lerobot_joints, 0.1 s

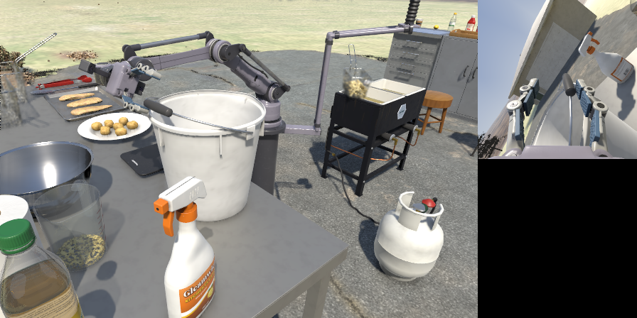R joints 42 54 93 93 89 150, 639 -255 319, 68 73 5, 39 -31 -86, 64. Camera 1303 2 536, -87 -8 -48, -10 99 2
{"j1.pos": 41.9, "j2.pos": 54.2, "j3.pos": 92.9, "j4.pos": 92.7, "j5.pos": 88.7, "j6.pos": 149.9, "grip.pos": 60}

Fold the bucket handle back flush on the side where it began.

{"j1.pos": 41.8, "j2.pos": 55.6, "j3.pos": 97.5, "j4.pos": 93.0, "j5.pos": 86.9, "j6.pos": 153.7, "grip.pos": 60}
